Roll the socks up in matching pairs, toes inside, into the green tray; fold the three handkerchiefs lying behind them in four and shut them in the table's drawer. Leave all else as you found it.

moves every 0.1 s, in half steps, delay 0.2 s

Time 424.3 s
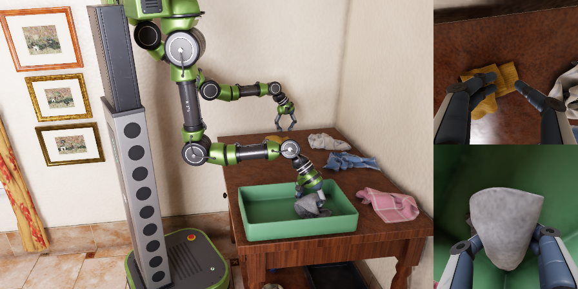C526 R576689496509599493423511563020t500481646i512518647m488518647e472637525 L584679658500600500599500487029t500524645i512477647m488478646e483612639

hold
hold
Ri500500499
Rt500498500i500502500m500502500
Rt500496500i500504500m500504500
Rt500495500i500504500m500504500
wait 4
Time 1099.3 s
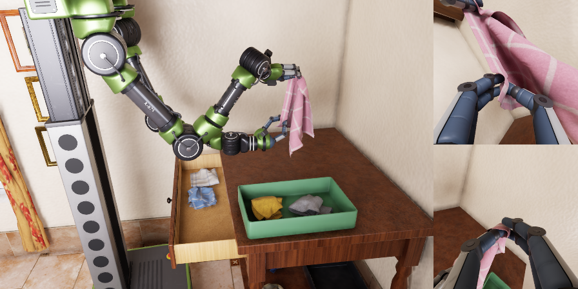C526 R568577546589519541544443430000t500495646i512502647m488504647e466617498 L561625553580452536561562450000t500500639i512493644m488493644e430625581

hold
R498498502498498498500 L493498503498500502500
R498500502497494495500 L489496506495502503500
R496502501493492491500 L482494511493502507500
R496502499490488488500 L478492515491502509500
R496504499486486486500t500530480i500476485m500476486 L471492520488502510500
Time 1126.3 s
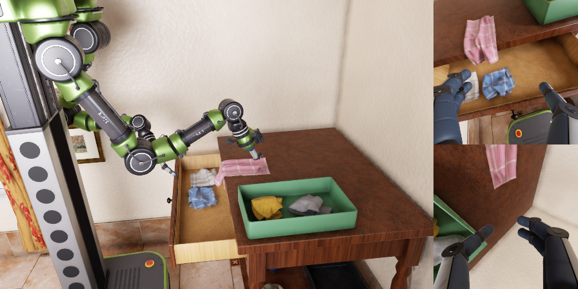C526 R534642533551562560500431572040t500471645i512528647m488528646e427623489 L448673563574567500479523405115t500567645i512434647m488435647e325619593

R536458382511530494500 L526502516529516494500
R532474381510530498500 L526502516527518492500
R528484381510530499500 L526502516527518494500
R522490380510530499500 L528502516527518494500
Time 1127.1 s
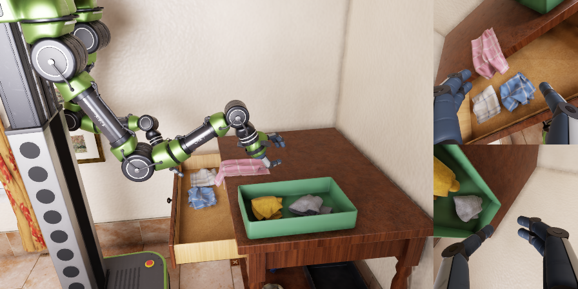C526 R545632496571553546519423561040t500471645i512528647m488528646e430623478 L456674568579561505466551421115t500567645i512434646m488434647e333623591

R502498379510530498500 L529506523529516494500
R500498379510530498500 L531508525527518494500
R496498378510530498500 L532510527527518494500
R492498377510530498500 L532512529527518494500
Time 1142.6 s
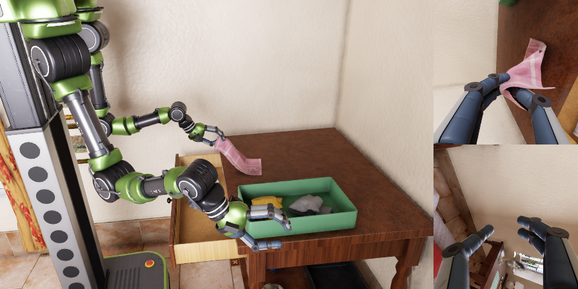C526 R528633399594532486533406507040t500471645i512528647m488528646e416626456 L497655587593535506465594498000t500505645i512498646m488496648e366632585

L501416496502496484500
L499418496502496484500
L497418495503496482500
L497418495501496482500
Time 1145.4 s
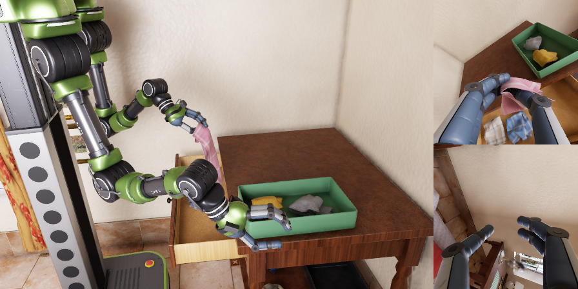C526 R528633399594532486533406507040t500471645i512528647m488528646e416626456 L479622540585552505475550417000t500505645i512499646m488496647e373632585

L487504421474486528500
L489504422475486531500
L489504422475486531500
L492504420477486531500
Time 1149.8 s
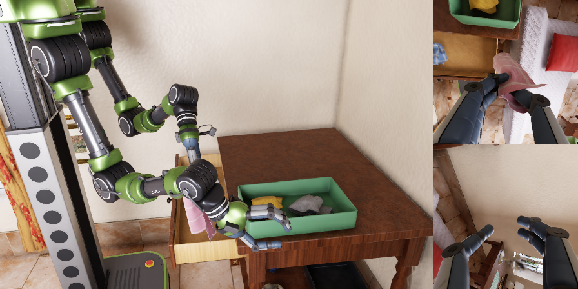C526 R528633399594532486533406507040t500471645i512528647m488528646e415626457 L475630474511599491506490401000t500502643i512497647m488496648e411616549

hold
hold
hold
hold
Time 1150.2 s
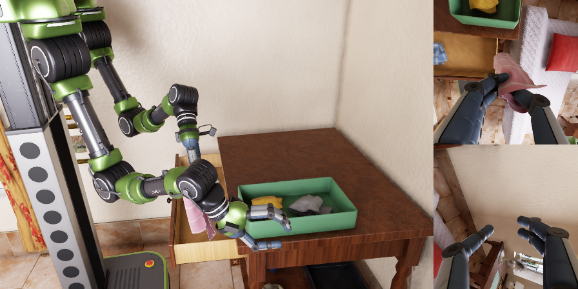C526 R528633399594532486533406507040t500471645i512528647m488528646e415626457 L475630474511599491506490401000t500502643i512497647m488496648e411616549

hold
hold
hold
hold
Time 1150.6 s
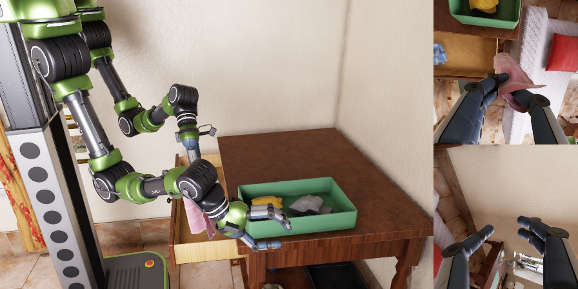C526 R528633399594532486533406507040t500471645i512528647m488528646e415626457 L475630474511599491506490401000t500502643i512497647m488496648e411616549

hold
Lt500474482
hold
hold
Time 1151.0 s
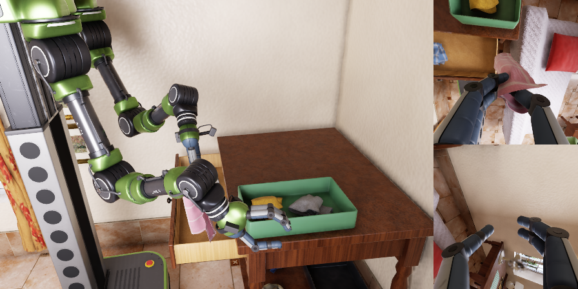C526 R528633399594532486533406507040t500471645i512528647m488528646e415626457 L475630474511599491506490401000t500502643i512497647m488496648e411616549

hold
hold
hold
hold
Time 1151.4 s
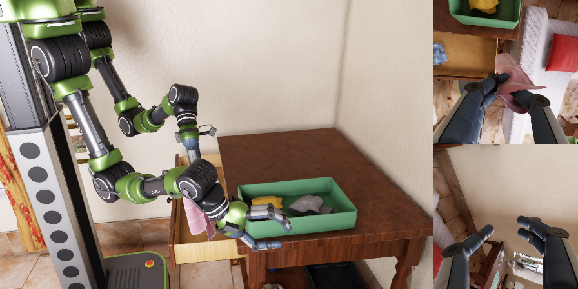C526 R528633399594532486533406507040t500471645i512528647m488528646e415626457 L475630474511599491506490401000t500502643i512497647m488496648e411616549

hold
hold
hold
hold
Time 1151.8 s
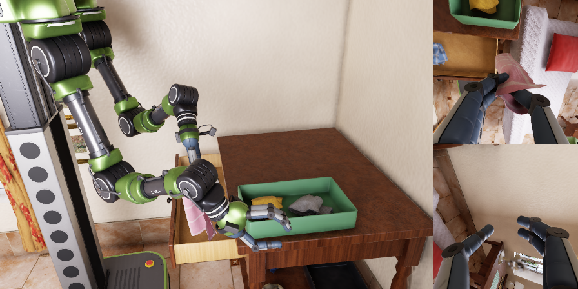C526 R528633399594532486533406507040t500471645i512528647m488528646e415626457 L475630474511599491506490401000t500501643i512497647m488496648e411616549

hold
hold
hold
hold
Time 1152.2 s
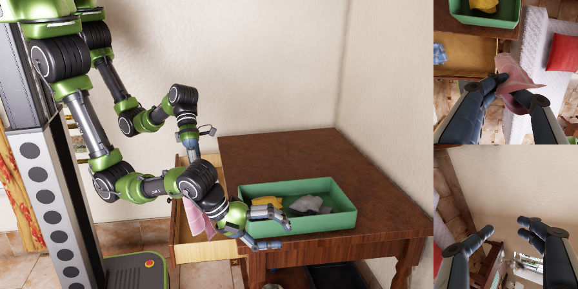C526 R528633399594532486533406507040t500471645i512528647m488528646e415626457 L475630474511599491506490401000t500501643i512497647m488496648e411616549

hold
hold
hold
hold
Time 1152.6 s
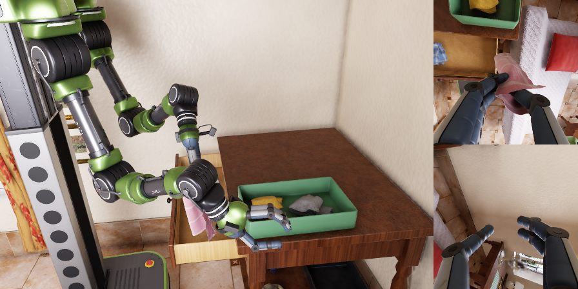C526 R528633399594532486533406507040t500471645i512528647m488528646e415626457 L475630474511599491506490401000t500501643i512497647m488496648e411616549

hold
hold
hold
hold
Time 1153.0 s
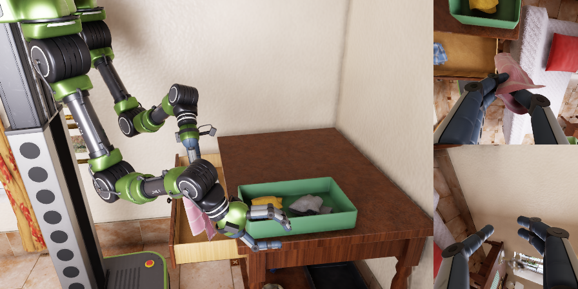C526 R528633399594532486533406507040t500471645i512528647m488528646e415626457 L475630474511599491506490401000t500501643i512497647m488496648e411616549

hold
hold
hold
hold
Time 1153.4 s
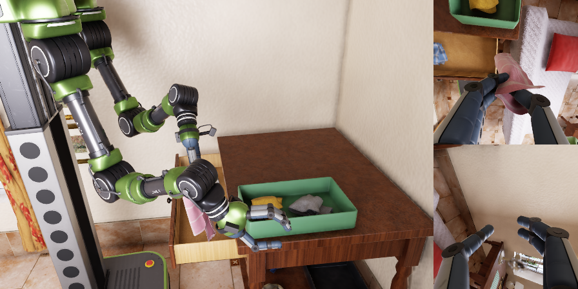C526 R528633399594532486533406507040t500471645i512528647m488528646e415626457 L475630474511599491506490401000t500501643i512497647m488496648e411616549

hold
hold
hold
hold
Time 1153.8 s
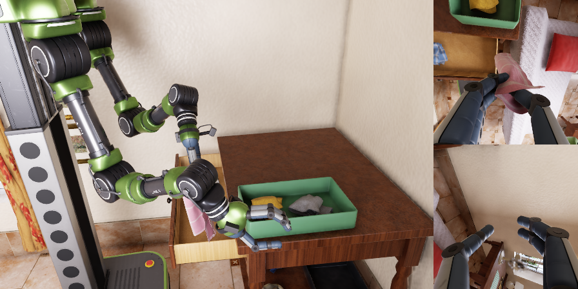C526 R528633399594532486533406507040t500471645i512528647m488528646e415626457 L475630474511599491506490401000t500501643i512497647m488496648e411616549

hold
hold
hold
hold
hold
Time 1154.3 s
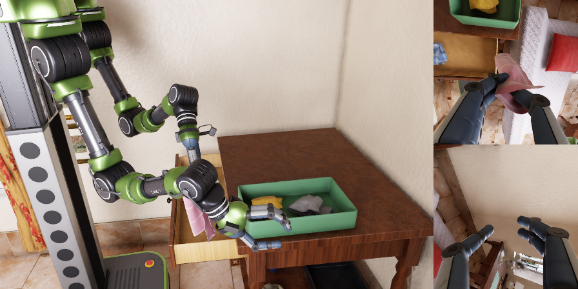C526 R528633399594532486533406507040t500471645i512528647m488528646e415626457 L475630474511599491506490401000t500501643i512497647m488496648e411616549

hold
hold
hold
hold
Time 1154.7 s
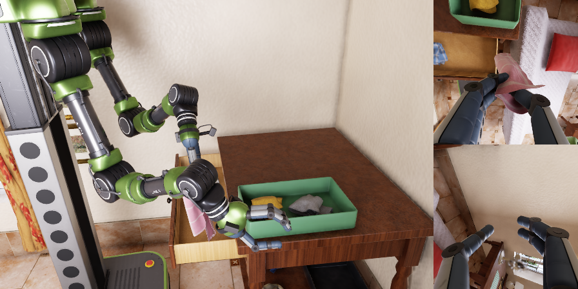C526 R528633399594532486533406507040t500471645i512528647m488528646e415626457 L475630474511599491506490401000t500501643i512497647m488496648e411616549

hold
hold
hold
hold
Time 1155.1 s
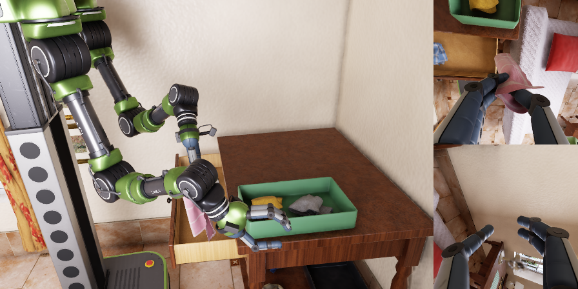C526 R528633399594532486533406507040t500471645i512528647m488528646e415626457 L475630474511599491506490401000t500501643i512497647m488496648e411616549

hold
hold
hold
hold
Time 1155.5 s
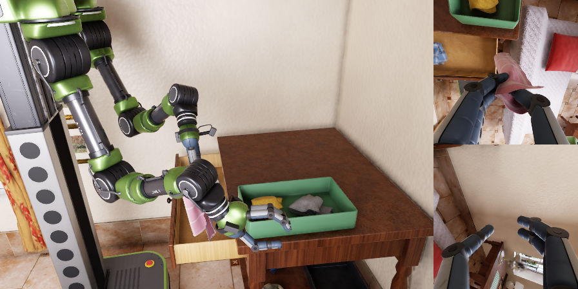C526 R528633399594532486533406507040t500471645i512528647m488528646e415626457 L475630474511599491506490401000t500501643i512497647m488496648e411616549

hold
hold
hold
hold
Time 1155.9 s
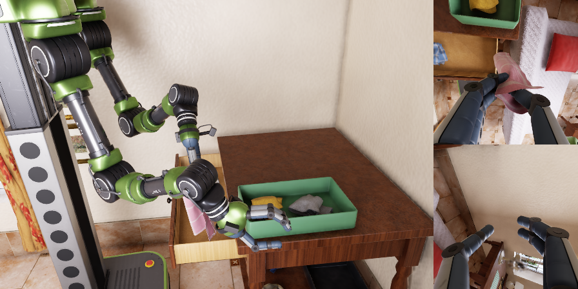C526 R528633399594532486533406507040t500471645i512528647m488528646e415626457 L475630474511599491506490401000t500501643i512497647m488496648e411616549

hold
hold
hold
hold
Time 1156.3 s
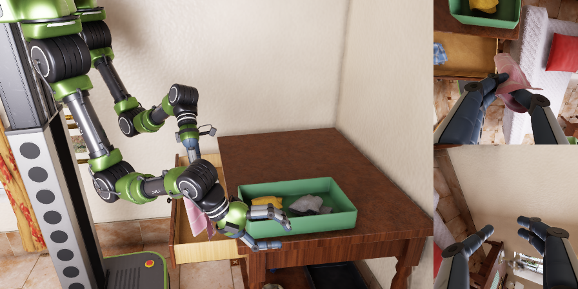C526 R528633399594532486533406507040t500471645i512528647m488528646e415626457 L475630474511599491506490401000t500501643i512497647m488496648e411616549

hold
hold
hold
hold
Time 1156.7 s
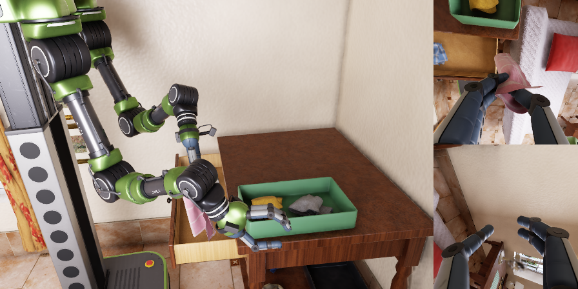C526 R528633399594532486533406507040t500471645i512528647m488528646e415626457 L475630474511599491506490401000t500501643i512497647m488496648e411616549

hold
hold
hold
hold
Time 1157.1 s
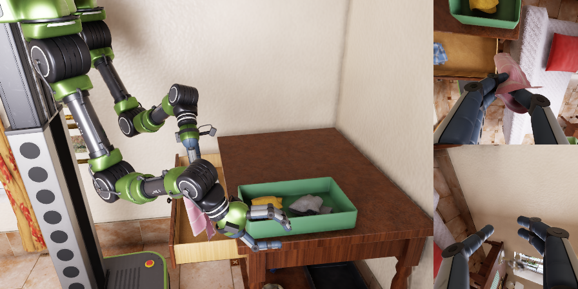C526 R528633399594532486533406507040t500471645i512528647m488528646e415626457 L475630474511599491506490401000t500501643i512497647m488496648e411616549

hold
hold
hold
hold
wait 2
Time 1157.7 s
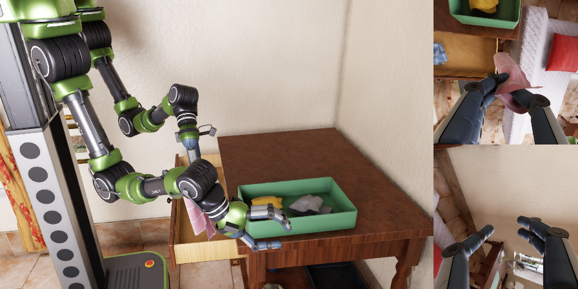C526 R528633399594532486533406507040t500471645i512528647m488528646e415626457 L475630474511599491506490401000t500501643i512497647m488496648e411616549

hold
hold
hold
hold
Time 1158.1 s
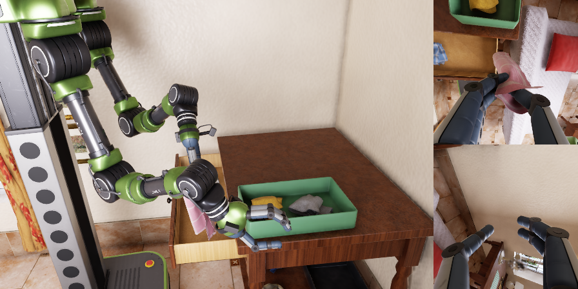C526 R528633399594532486533406507040t500471645i512528647m488528646e415626457 L475630474511599491506490401000t500501643i512497647m488496648e411616549

hold
hold
hold
hold
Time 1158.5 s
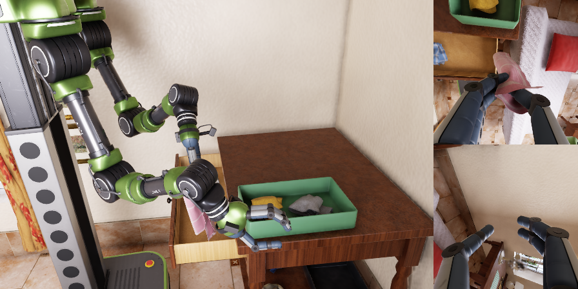C526 R528633399594532486533406507040t500471645i512528647m488528646e415626457 L475630474511599491506490401000t500501643i512497647m488496648e411616549

hold
hold
hold
hold
hold
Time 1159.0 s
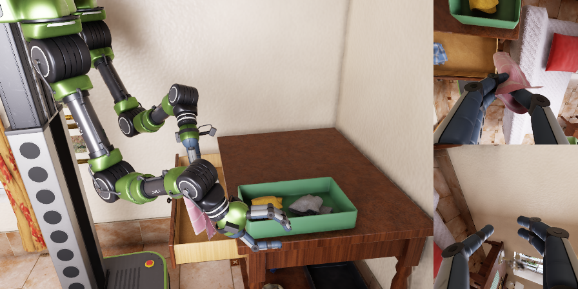C526 R528633399594532486533406507040t500471645i512528647m488528646e415626457 L475630474511599491506490401000t500501643i512497647m488496648e411616549

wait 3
L498498500500498500500
L499498496500494500500
L499498492500492500500
L500498488498490500500
L498500486498488500500
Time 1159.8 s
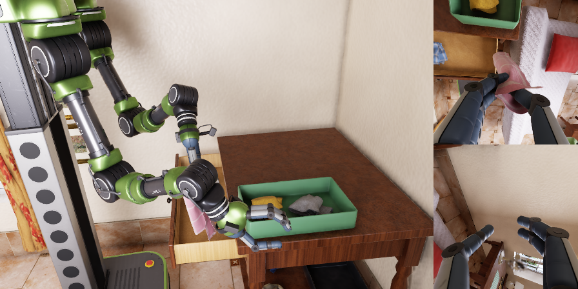C526 R528633399594532486533406507040t500471645i512528647m488528646e415626457 L475630474511599491507490401000t500501643i512497647m488496648e411616549

L498502484500486500500
L499502482500484500500
L501502482500482498500
L501502482498482498500
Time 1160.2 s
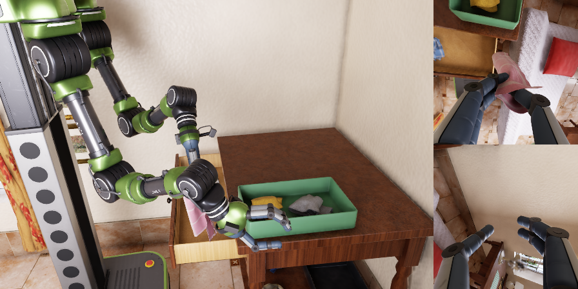C526 R528633399594532486533406507040t500471645i512528647m488528646e415626457 L475631471511599491514490401000t500501643i512497647m488496648e411615548

L500504484498482498500
L500504486498482500500
L500506488500482500500
L499508490500482500500
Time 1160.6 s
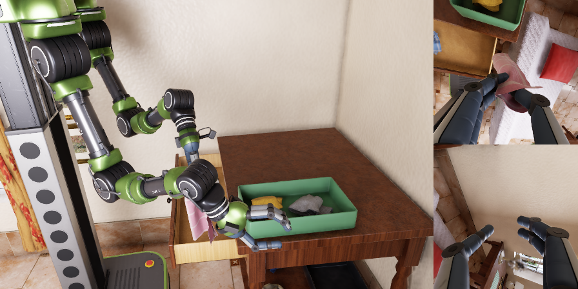C526 R528633399594532486533406507040t500471645i512528647m488528646e415626457 L476631468513599492523490403000t500501643i512497647m488496648e410615546

L499512490500482498500
L499524490500482500500
L499536492500482500500
L501544494500482500500
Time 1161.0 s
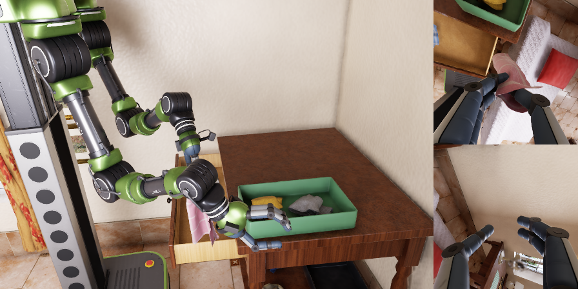C526 R528633399594532486533406507040t500471645i512528647m488528646e415626457 L476633466513599494532490406000t500501643i512496647m488496648e410615545

L499550496500482500500
L500550502
L497550504498492498500
L497548510
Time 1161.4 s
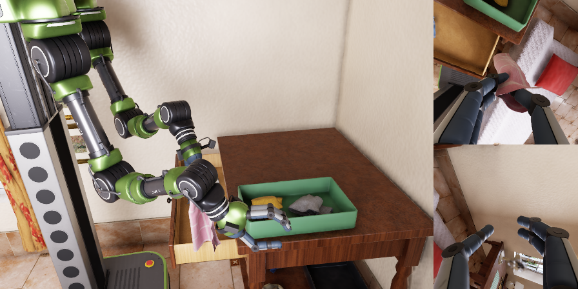C526 R528633399594532486533406507040t500471645i512528647m488528646e415626457 L477640465513599495541490409000t500501643i512497647m488496648e408615545

L496546514
L495542518
L497540520
L496534524
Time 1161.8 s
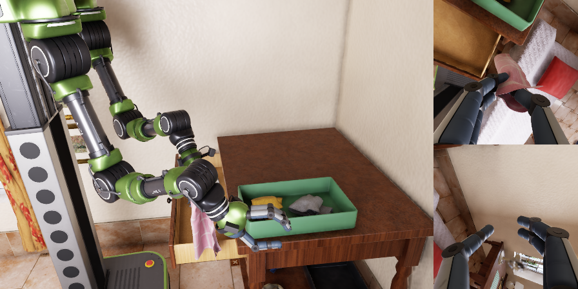C526 R528633399594532486533406507040t500471645i512528647m488528646e415626457 L477648466514599495543489410000t500501643i512496647m488496648e406617547

L496530530498500500500
L495526536
L496522542496500497500
L495520546
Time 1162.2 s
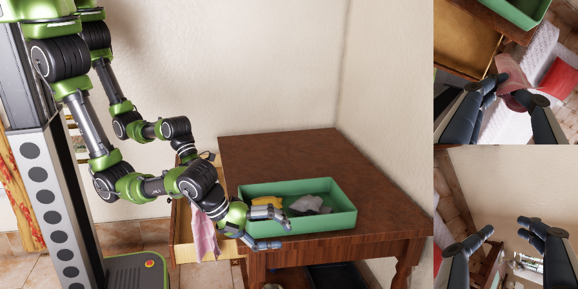C526 R528633399594532486533406507040t500471645i512528647m488528646e415626457 L476653470514599494543489410000t500501643i512496647m488496648e404620551

L495520548496500497500
L493520547496502497500
L495520546496502497500
L495518546496502499500
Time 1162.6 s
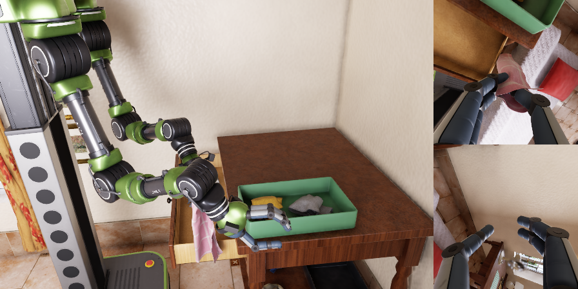C526 R528633399594532486533406507040t500471645i512528647m488528646e415626457 L476657476515599493543487411000t500501643i512496647m488496648e401623556

L495518546496504499500
L495518546
L494518544496504497500
L494518544496504497500
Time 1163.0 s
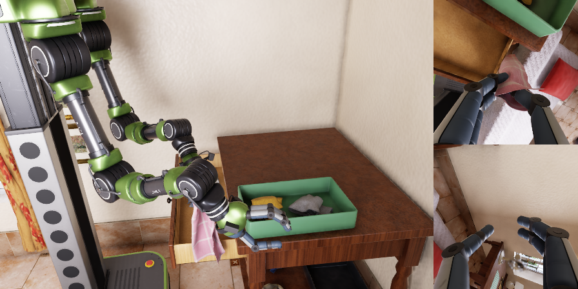C526 R528633399594532486533406507040t500471645i512528647m488528646e416626457 L476660483516598490541484410000t500501643i512496647m488496648e398626562

L496518544494504497500
L493520545494504497500
L495520546494504497500
L496520544494506497500
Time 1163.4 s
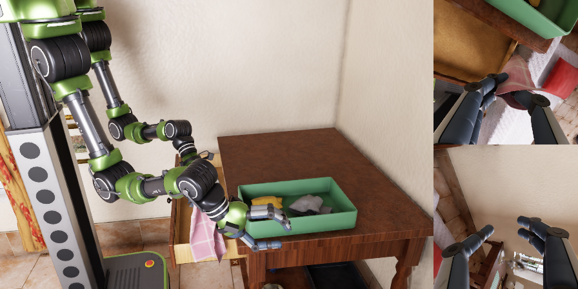C526 R528633399594532486533406507040t500471645i512528647m488528646e416626457 L475663490517598488539482410000t500501643i512496647m488496648e394628567

L496520542496508497500
L496520542496508497500
L494522540496508499500
L494520538496506499500
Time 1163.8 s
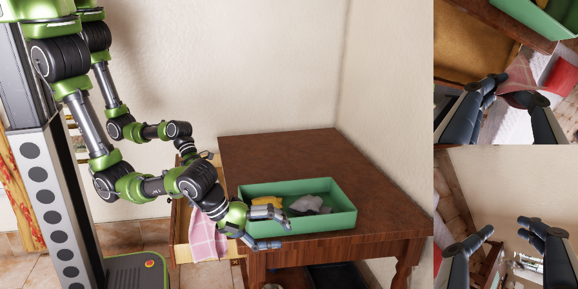C526 R528633399594532486533406507040t500471645i512528647m488528646e416626457 L475666496518597485536479409000t500501643i512496647m488496648e390629572

L495518534496506499500
L496514528
L497512522498504498500
L498506514
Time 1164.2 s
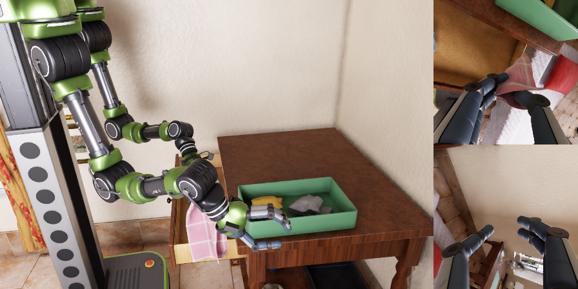C526 R528633399594532486533406507040t500471645i512528647m488528646e416626457 L474670502517597482532477408000t500501643i512496647m488496648e387630575

hold
hold
hold
hold
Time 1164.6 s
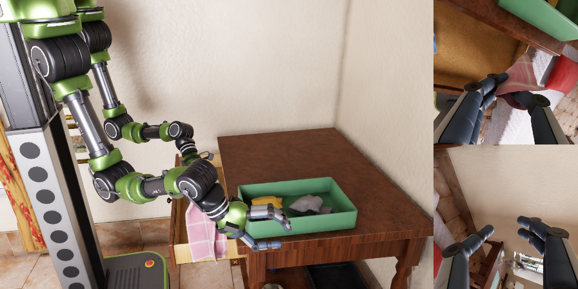C526 R528633399594532486533406507040t500471645i512528647m488528646e416626457 L474671504518596481531476408000t500501643i512496647m488496648e386631577

hold
hold
hold
hold
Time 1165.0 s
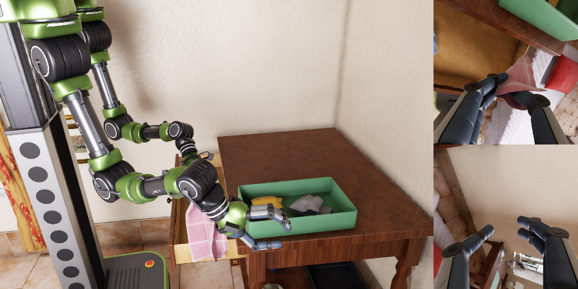C526 R528633399594532486533406507040t500471645i512528647m488528646e416626457 L474671504518597481531476408000t500501643i512496647m488496648e386631577

hold
hold
hold
hold
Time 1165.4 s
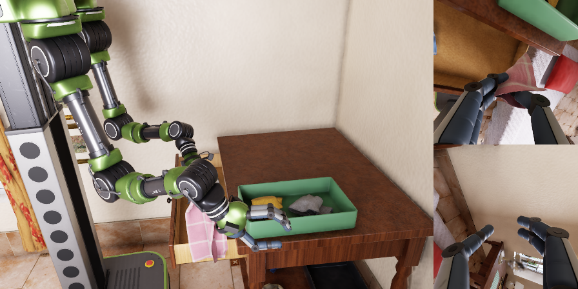C526 R528633399594532486533406507040t500471645i512528647m488528646e416626457 L474671504518597481531476408000t500501643i512496647m488496648e386631577

hold
hold
hold
hold
L498498502498500500500
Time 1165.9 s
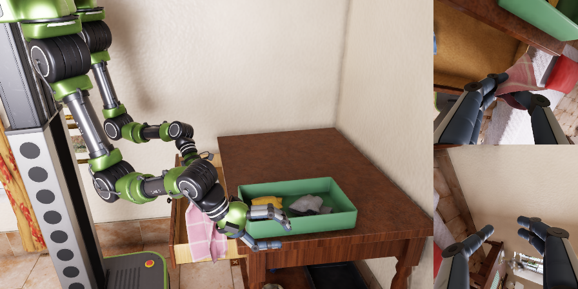C526 R528633399594532486533406507040t500471645i512528647m488528646e416626457 L474671504518597481531476408000t500501643i512496647m488496648e386631577

hold
hold
hold
hold
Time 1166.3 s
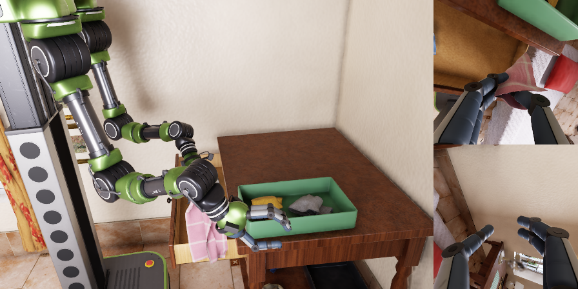C526 R528633399594532486533406507040t500471645i512528647m488528646e416626457 L474671504518596481531476408000t500501643i512496647m488496648e386631577

hold
hold
hold
hold
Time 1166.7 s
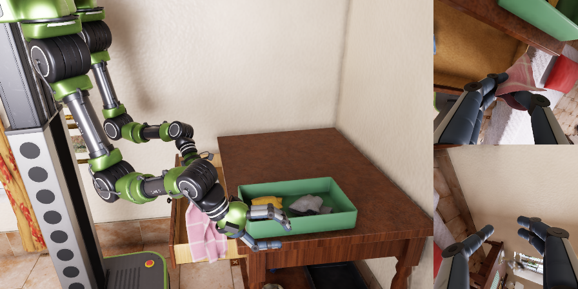C526 R528633399594532486533406507040t500471645i512528647m488528646e416626457 L474671504518596480531475408000t500501643i512496647m488496648e386631577

hold
hold
hold
hold
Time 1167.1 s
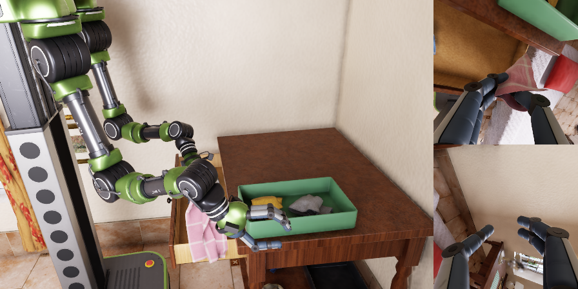C526 R528633399594532486533406507040t500471645i512528647m488528646e416626457 L474671504518596480531475408000t500501643i512496647m488496648e386631577

hold
hold
hold
hold
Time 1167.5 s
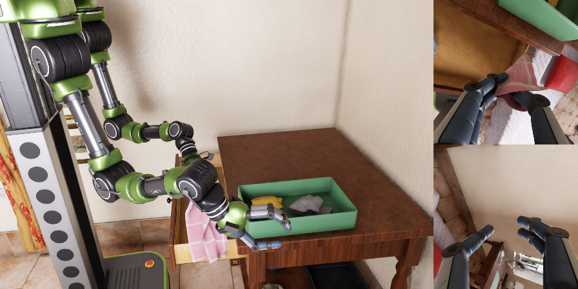C526 R528633399594532486533406507040t500471645i512528647m488528646e416626457 L474671504518596480531475408000t500501643i512496647m488496648e386631577

hold
hold
hold
hold
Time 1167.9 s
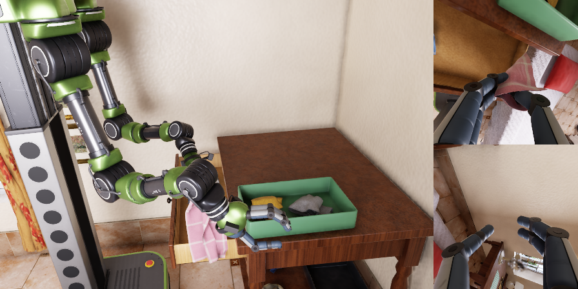C526 R528633399594532486533406507040t500471645i512528647m488528646e416626457 L474671504518596480531475408000t500501643i512496647m488496648e386631577

hold
hold
hold
hold
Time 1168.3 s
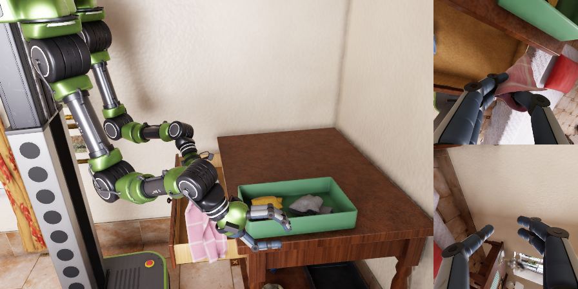C526 R528633399594532486533406507040t500471645i512528647m488528646e416626457 L474671504518596480531475408000t500501643i512496647m488496648e386631577

hold
hold
hold
hold
